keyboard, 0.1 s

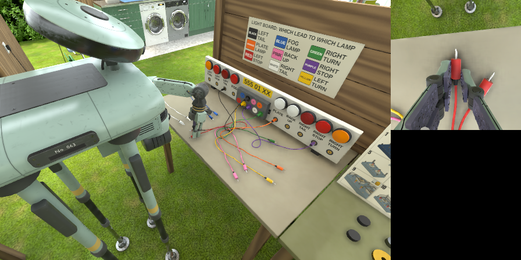R -8 719 748, -12 98 -17, -50 9 86, 13. Base. Camera 1559, -1 68 73, 100 1 0

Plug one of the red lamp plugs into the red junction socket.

> r3 x13
